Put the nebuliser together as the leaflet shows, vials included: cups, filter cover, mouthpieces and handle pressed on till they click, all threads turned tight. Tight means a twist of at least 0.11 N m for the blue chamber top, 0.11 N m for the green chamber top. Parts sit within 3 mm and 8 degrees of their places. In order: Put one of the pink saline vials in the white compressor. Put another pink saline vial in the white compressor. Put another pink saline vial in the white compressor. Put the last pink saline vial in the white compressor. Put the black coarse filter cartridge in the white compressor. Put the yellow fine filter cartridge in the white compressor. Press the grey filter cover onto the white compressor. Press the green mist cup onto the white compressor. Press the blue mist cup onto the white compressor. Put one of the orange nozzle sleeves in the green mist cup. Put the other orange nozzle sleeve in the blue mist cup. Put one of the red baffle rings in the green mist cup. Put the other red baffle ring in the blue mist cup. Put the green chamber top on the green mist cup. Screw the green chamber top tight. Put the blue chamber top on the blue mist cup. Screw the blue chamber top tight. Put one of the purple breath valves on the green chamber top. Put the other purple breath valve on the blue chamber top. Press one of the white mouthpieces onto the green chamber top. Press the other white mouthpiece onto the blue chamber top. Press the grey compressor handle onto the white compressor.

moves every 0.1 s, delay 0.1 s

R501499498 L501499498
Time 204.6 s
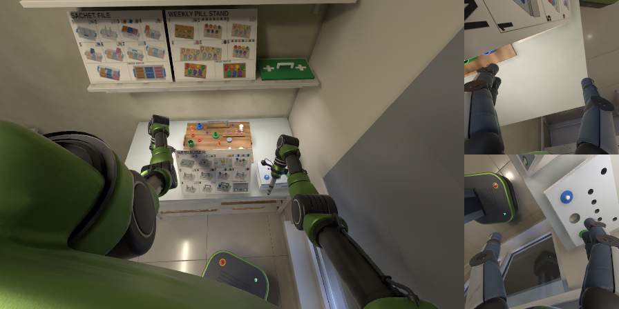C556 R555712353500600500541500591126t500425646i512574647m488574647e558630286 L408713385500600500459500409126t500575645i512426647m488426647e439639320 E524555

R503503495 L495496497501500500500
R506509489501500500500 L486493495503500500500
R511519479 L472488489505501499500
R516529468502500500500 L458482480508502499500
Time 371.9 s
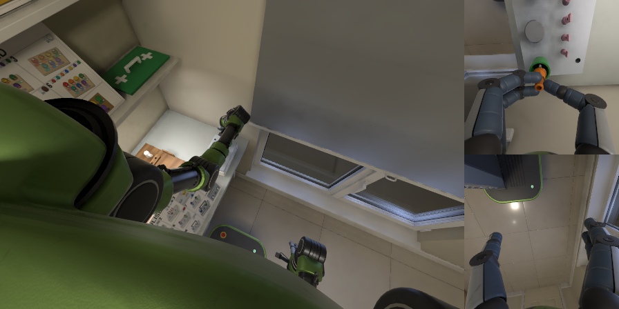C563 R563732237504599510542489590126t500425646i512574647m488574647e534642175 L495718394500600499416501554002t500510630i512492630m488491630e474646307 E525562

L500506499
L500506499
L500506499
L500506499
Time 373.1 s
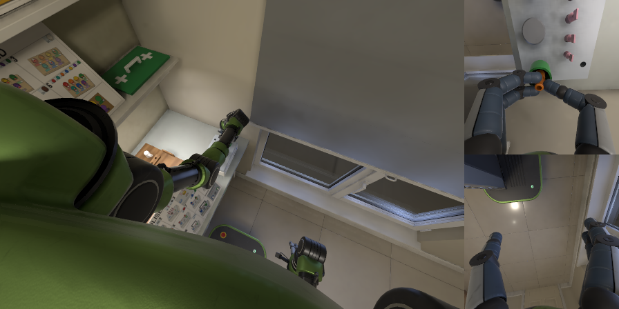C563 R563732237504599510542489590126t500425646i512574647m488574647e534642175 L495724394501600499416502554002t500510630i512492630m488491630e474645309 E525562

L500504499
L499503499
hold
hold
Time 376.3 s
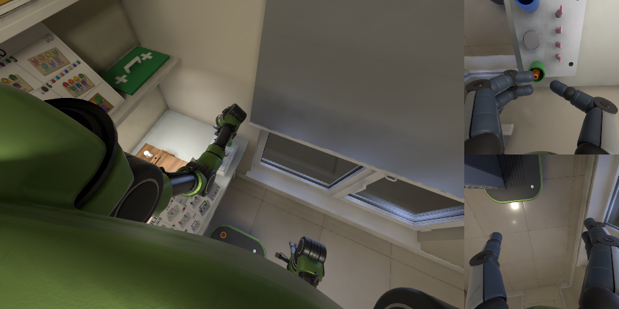C563 R562732237504599510542489590126t500425646i512574647m488574647e534642175 L487710389501600499416501554022t500521630i512481631m488481631e467651299 E525562

L434466461500495501500
L432467460500495500500
L432467460500495500500
L432467459500495501500
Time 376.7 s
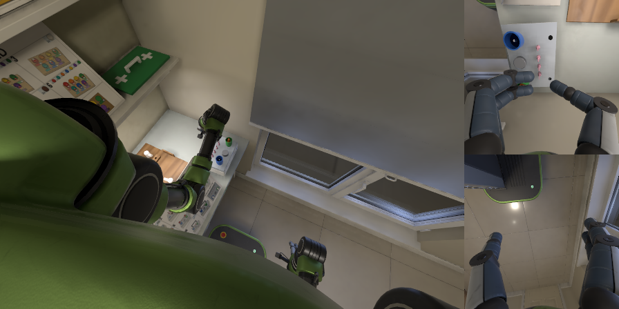C563 R563732237504599510542489590126t500425646i512574647m488574647e534642175 L467699378501600500413501550022t500521630i512481631m488481631e459655285 E525562

L435469460500495501500
L437474462500495501500
L440487464499495501500
L442503465499495501500
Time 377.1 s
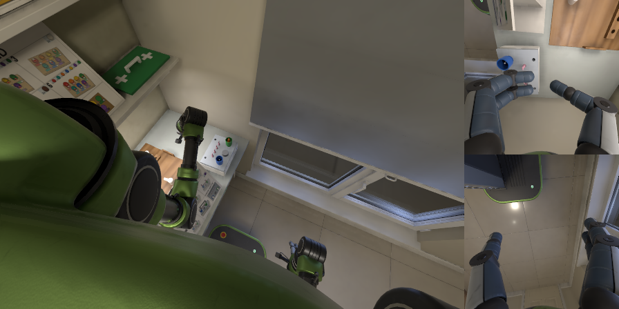C563 R563732237504599510542489590126t500425646i512574647m488574647e534642175 L446690366501600500411501545022t500521630i512481631m488481631e456657274 E525562

L442520465499495501500
L441532465500495501500
L444538466
L449540469500497501500
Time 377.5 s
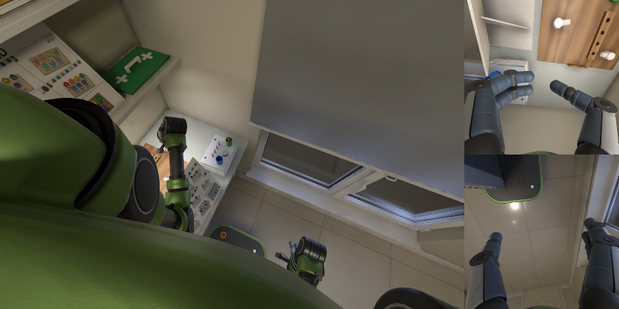C563 R563732237504599510542489590126t500425646i512574647m488574647e535642175 L427696355501600500408501540022t500521630i512481631m488481631e456657264 E525562

L458539474
L467537480
L478532487
L487526492
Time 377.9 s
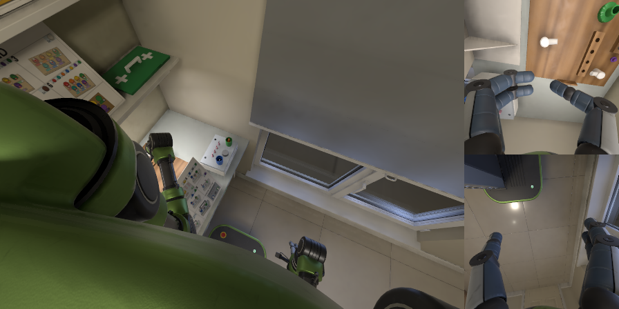C562 R563732237505599510542489590126t500425646i512574647m488574647e535642175 L413708347501600499408501538022t500521630i512481631m488481631e459656260 E525562

L494517496
hold
hold
hold
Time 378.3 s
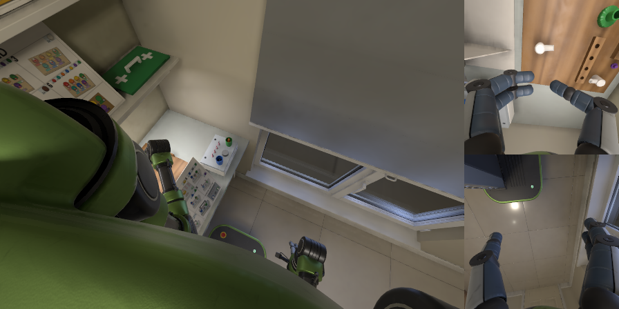C563 R563732237505599510542489590126t500425646i512574647m488574647e535642175 L411714346501600499408501538022t500521630i512481631m488481631e459656259 E525562

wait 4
L501500500
hold
hold
hold
R500502499 L500502500
R500509499e500509500 L500508500e500509500
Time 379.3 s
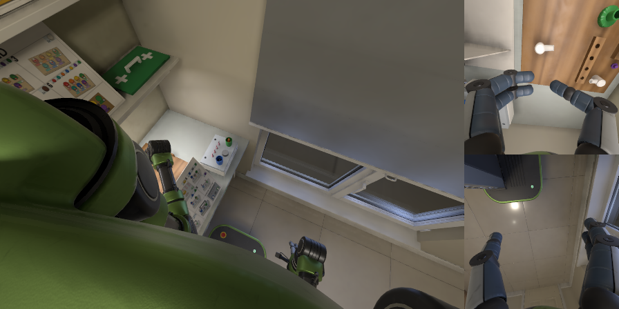C563 R563732237505599510542489590126t500425646i512574647m488574647e535642175 L411714346500600499408501538022t500521630i512481631m488481631e459656259 E525562

R500518500e500518500 L500517500e500518500
R500526500e500526500 L500526500e500525499
R500529500e500528500 L500529500e500528499
R500527500e500528500 L500527500e500528499
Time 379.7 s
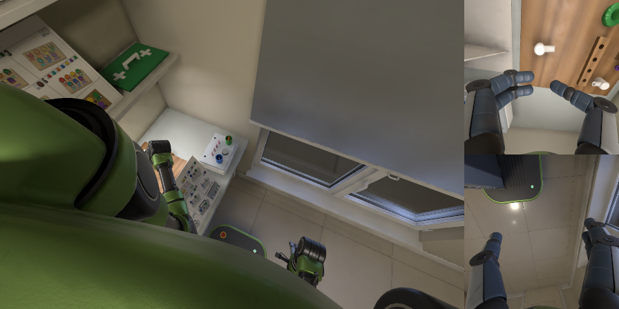C563 R563733237504599510542489590126t500425646i512574647m488574647e535642175 L411715346500600500408500538022t500521630i512481631m488481631e459656259 E525562

R500520500e499522499 L500520499e500523499
L500510499
hold
hold
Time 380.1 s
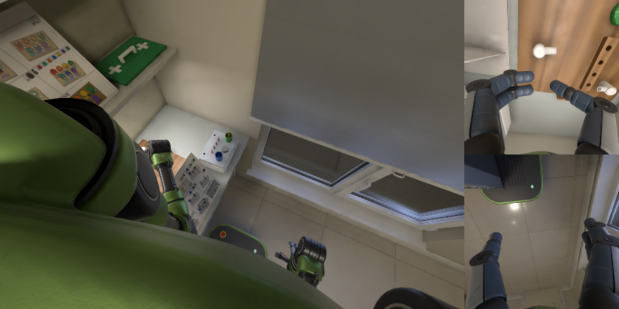C563 R563732237505599510542489590126t500425646i512574647m488574647e535642175 L411714346500600499408501538022t500521630i512481631m488481631e459656259 E525562

hold
hold
L498493497
L495486492
L487483479501498500500
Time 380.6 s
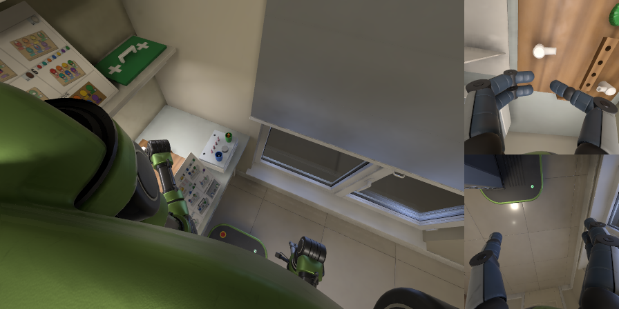C563 R563732237505599510542489590126t500425646i512574647m488574647e535642175 L410712345500600500408500538022t500521630i512481631m488481631e459656259 E525562

L477486465500496500500
L465491451500491500500
L454495443500487500500
L446498441500482501500
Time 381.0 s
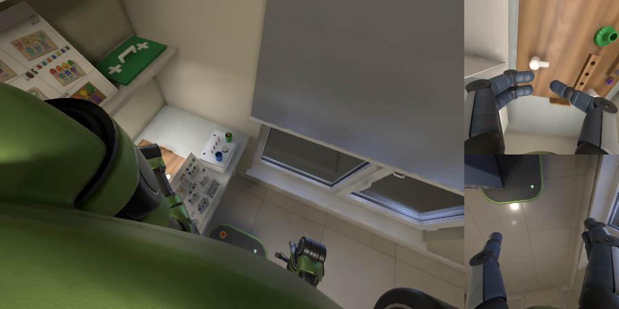C562 R563732237505599510542489590126t500425646i512574647m488574647e535642175 L401708332501600500405501531022t500521630i512481631m488481631e464655255 E525562

L441499442500479501500
L436500446499477501500
L432500450499475501500
L428500456499475501500
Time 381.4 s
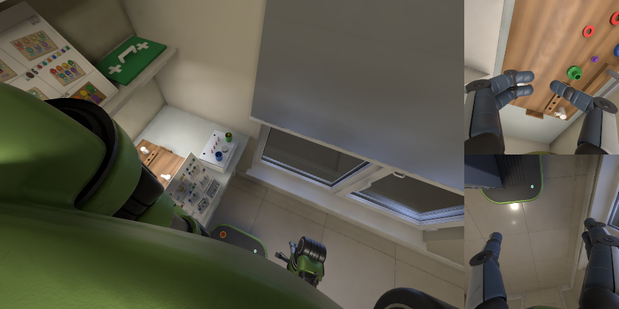C562 R563732237504599510542489590126t500425646i512574647m488574647e535642175 L381708315501600501400501507022t500521630i512481631m488481631e466656260 E525562

L425501461499475501500
L426506468499476501500
L429510475499478501500
L436509482499481501500
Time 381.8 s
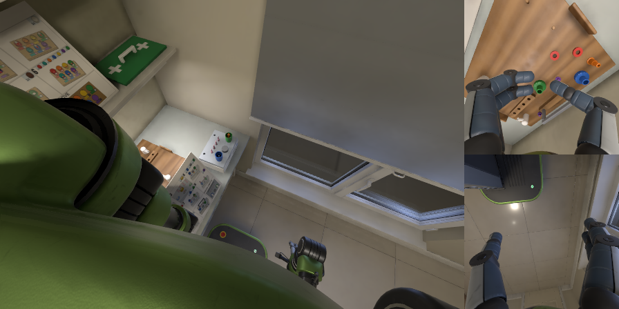C563 R563732237504599510542489590126t500425646i512574647m488574647e535642175 L357710304501600501402501480022t500521630i512481631m488481631e452657270 E525562

L442507487499483501500
L446513491500486501500
L448521494500488501500
L449530496500491501500
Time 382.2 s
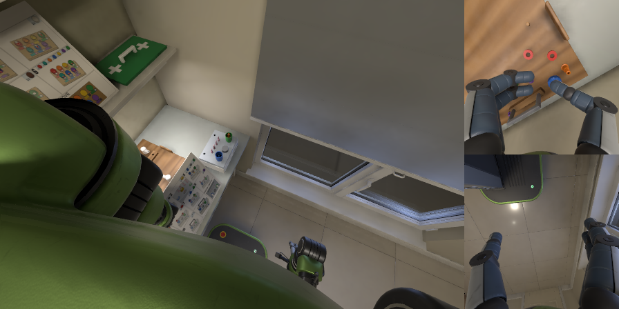C563 R563732237505599510542489590126t500425646i512574647m488574647e535642175 L339715300500600501407501464022t500521630i512481631m488481631e436654276 E525562

L452535498500493501500
L460535499
L469532501
L481526501
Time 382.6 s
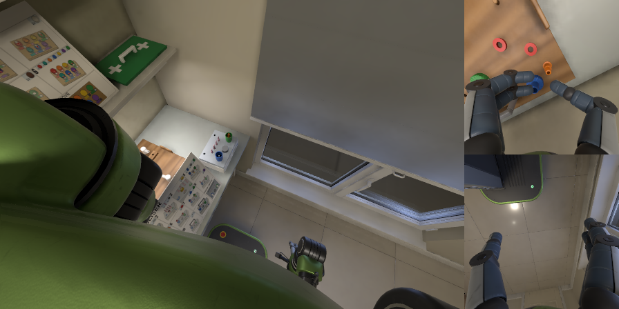C563 R563732237505599510542489590126t500425646i512574647m488574647e535642175 L325726300500600500409501458022t500521630i512481631m488481631e421649280 E525562

L491519501
R502500499 L497512500
hold
hold
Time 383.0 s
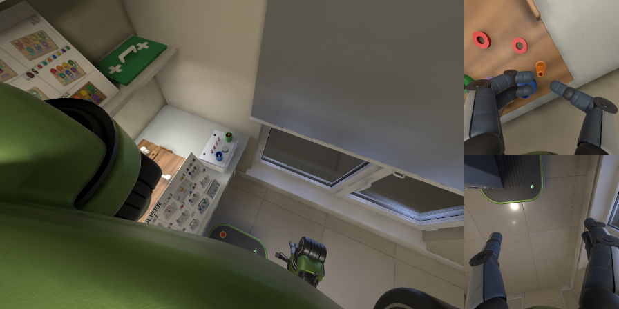C563 R563732237505599510542489590126t500425646i512574647m488574647e535642175 L323731300500600500409500458022t500521630i512481631m488481631e416647281 E525562

hold
hold
L501506499499500500500
L501512499
L501518499
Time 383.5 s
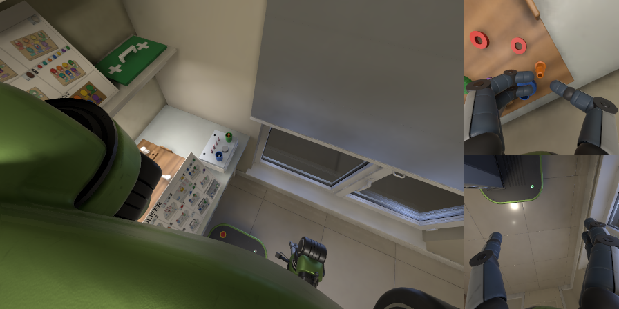C563 R563732237505599510542489590126t500425646i512574647m488574647e535642175 L322733300500600500409500458022t500521630i512481631m488481631e415646282 E525562

L501520499
L501518500
L501514500
L501509500
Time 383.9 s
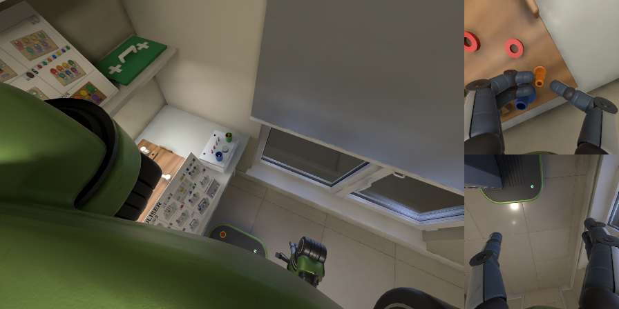C563 R563732237505599510542489590126t500425646i512574647m488574647e535642175 L322739300500600500409500458022t500521630i512481631m488481631e412644283 E525562

hold
hold
Lt500496500i500504500m500504500
Lt500495500i500505500m500505500
Lt500495500i500505500m500505500
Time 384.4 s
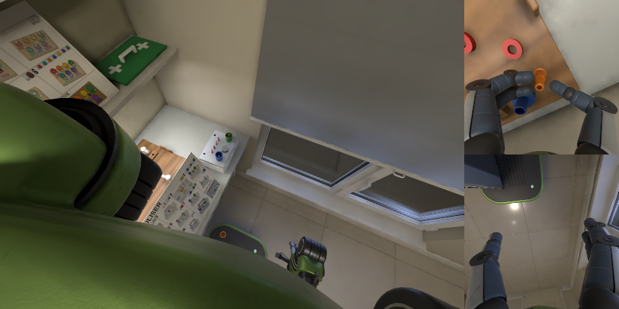C563 R563732237505599510542489590126t500425646i512574647m488574647e535642175 L322740300500600500409500458019t500519630i512483631m488482631e411644283 E525562

Lt500495500i500505500m500505500
Lt500495500i500505500m500505500
Lt500495500i500505500m500505500
Lt500495500i500505500m500505500
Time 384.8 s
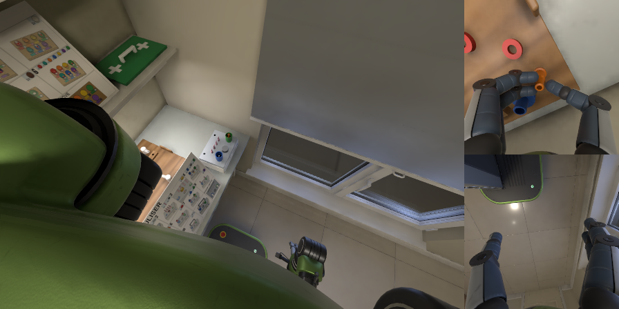C563 R563732237505599510542489590126t500425646i512574647m488574647e535642175 L322740300500600500409500458007t500513630i512489631m488488631e411644283 E525562

Lt500495500i500505500m500505500
Lt500500499i500501500m500505500
Lt500499499i500501499m500501499
Lt500498498i500502498
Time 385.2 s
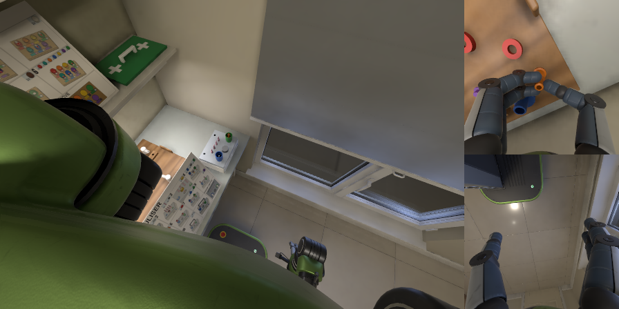C563 R563732237505599510542489590126t500425646i512574647m488574647e535642175 L322740300500600500409500458002t500511630i512491632m488493631e411644283 E525562

Lt500496498
hold
Lm500501499
hold
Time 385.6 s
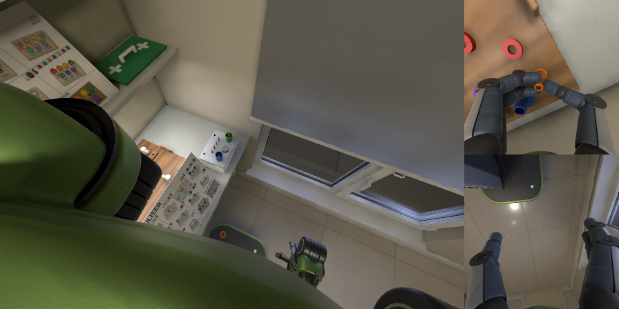C563 R563732237505599510542489590126t500425646i512574647m488574647e535642175 L322740300500600500409500458001t500509629i512491631m488492631e411644283 E525562

hold
L501490500
L502481501499500499500
L508471506496498497500
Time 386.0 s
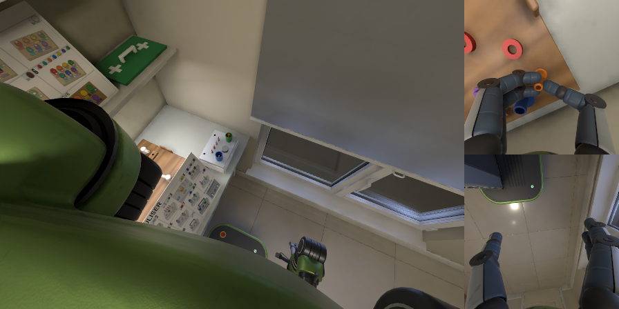C563 R563732237505599510542489590126t500425646i512574647m488574647e535642175 L322739300500600500409500458001t500509629i512491631m488492630e412645283 E525562

L517465513492497493500
L531464527487496489500
L543466541483495487500
L551471553481496489500
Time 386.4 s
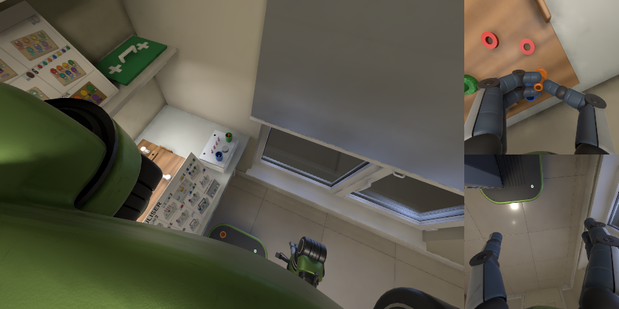C562 R563732237505599510542489590126t500425646i512574647m488574647e535642175 L328729305507599490411502455001t500509629i512491631m488492630e415646287 E525562

L555475560482498492500
L557479563485502496500
L559482564488504499500
L560485564493507501500
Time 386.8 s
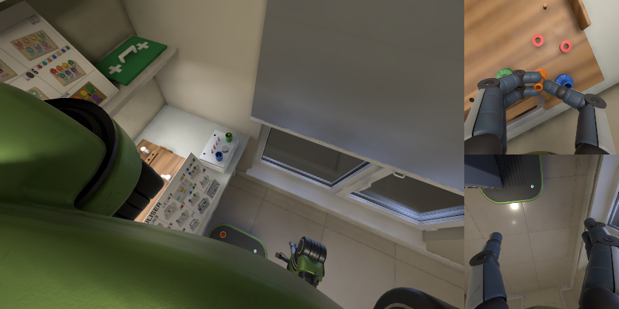C563 R563732237505599510542489590126t500425646i512574647m488574647e535642175 L346721323515595472411501454001t500509629i512491631m488492630e420645297 E525562

L561487563496509502500
L562489561500510502500
L563490559503511501500
L565490556505512500500
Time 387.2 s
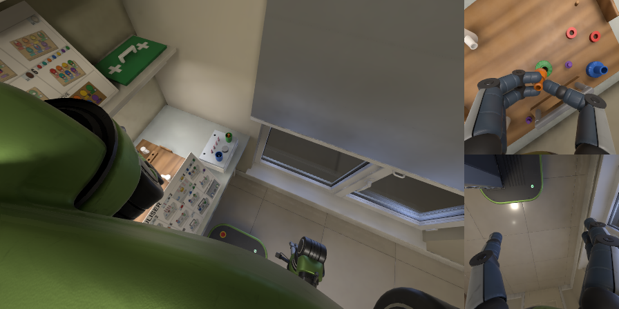C563 R563732237505599510542489590126t500425646i512574647m488574647e535642175 L365717343510594467407496463001t500509629i512491631m488492630e430646303 E525562

L568489552506512499500
L571488548507513498500
L573487544508513498500
L576486539508513497500
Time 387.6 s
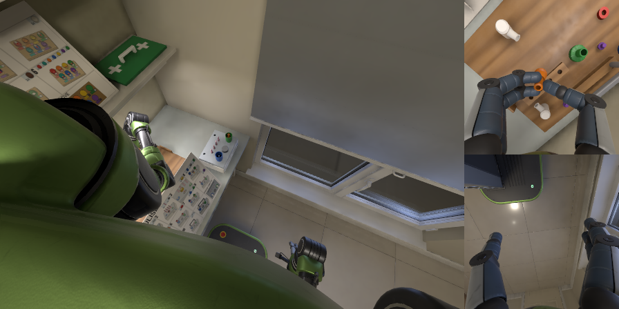C563 R563732237505599510542489590126t500425646i512574647m488574647e535642175 L386714361505596472403499476001t500509629i512491631m488492630e439648304 E525562

L578485534507513497500
L580484527506513497500
L582483521505512497500
L583482514504512497500
